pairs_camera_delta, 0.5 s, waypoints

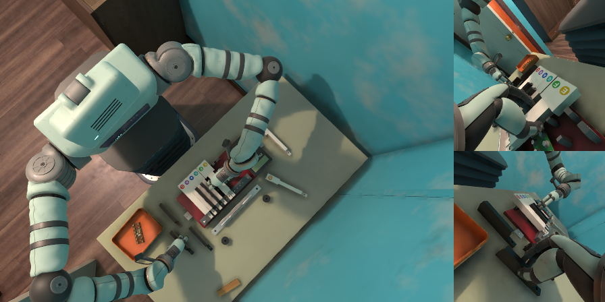R -173 333 1141, 2 9 100, 70 -71 5, 9, tips 13 27 105, 20 49 106, 5 49 105. L -39 107 1151, -10 19 98, 70 -69 21, 26, tips 13 -20 104, 20 -59 105, 6 -58 104. Base. Camera 1208, 1 -13 -99

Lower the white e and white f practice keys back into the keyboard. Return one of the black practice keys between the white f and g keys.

R: position x=+0 y=-1 z=-6 grip=-9 thumb thumb_x=+2 thumb_y=+18 thumb_z=-7 index index_x=-2 index_y=-9 index_z=-3 middle middle_x=+0 middle_y=-8 middle_z=-4 | L: position x=+0 y=-2 z=-12 rotation rx=+0.1 ry=+0.0 rz=+0.0 grip=+3 thumb thumb_x=+0 thumb_y=+1 thumb_z=+0 index index_x=+0 index_y=+0 index_z=+0 middle middle_x=+0 middle_y=-5 middle_z=+1 | base forward=+0 left=+0 turn_left=+0.0
